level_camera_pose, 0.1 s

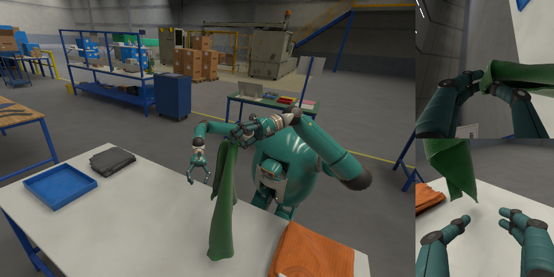R -15 641 794, 5 46 -89, -99 -8 -10, 50, tips 0 -34 145, 12 33 147, -12 33 147. L 100 301 586, -90 31 -32, 23 93 27, 0, tips 0 5 141, 12 -9 145, -12 -8 145. Base. Camera 909, 2 45 89, 100 -5 0
R496660449505546411401492490050t500500500i500500500m500500500 L525575396410531468523593527000t500500500i500500500m500500500 B500500500

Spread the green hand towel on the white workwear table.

R497657449506537407401494492050m500499500 L523575395411525462519596521000t500480487i500519491m500518490
